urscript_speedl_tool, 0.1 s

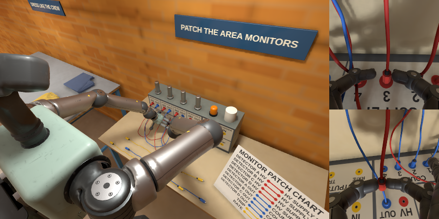R 59 917 731, 31 82 49, -80 -5 59, 8, tips 0 -17 130, 23 77 145, 0 9 131, -23 76 145. L -103 1011 960, 32 84 43, -77 -3 63, 22, tips 0 20 129, 23 -103 129, 0 -19 130, -23 -106 125. Base. Camera 1071, -6 68 73, 100 9 0

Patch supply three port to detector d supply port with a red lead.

speedl(in_tool([0.000, 0.000, 0.000, 0.00, 0.00, 0.00]), a=5) # right
rq_move(254) # right
set_thumb([0.000, 0.000, 0.000]) # right
set_index([0.000, 0.000, 0.000]) # right
set_middle([0.000, 0.000, 0.000]) # right
set_ring([0.000, 0.000, 0.000]) # right
speedl(in_tool([0.000, 0.000, 0.000, 0.00, 0.00, 0.00]), a=5) # left
rq_move(202) # left
set_thumb([0.000, 0.000, 0.000]) # left
set_index([0.000, 0.000, 0.000]) # left
set_middle([0.000, 0.000, 0.000]) # left
set_ring([0.000, 0.002, 0.013]) # left
set_base([0.000, 0.000, 0.00])
